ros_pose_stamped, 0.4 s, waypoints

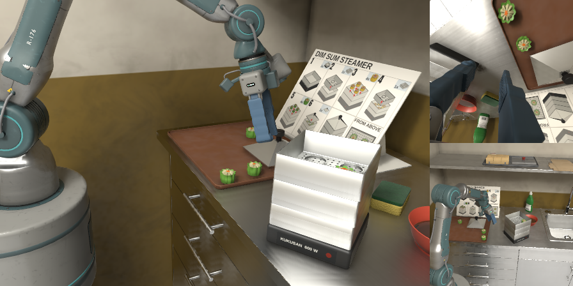R 566 -232 141, 21 -21 -95, 70 72 -1, 47. Camera 84 -932 446, 41 83 -37, 90 -43 2
pose: {position: {x: 0.5662, y: -0.2315, z: 0.1413}, orientation: {x: 0.371, y: 0.916, z: -0.060, w: 0.138}}
gripper: {position: 0.0473}

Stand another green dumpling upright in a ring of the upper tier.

pose: {position: {x: 0.5817, y: -0.1607, z: 0.0861}, orientation: {x: 0.345, y: 0.927, z: -0.050, w: 0.139}}
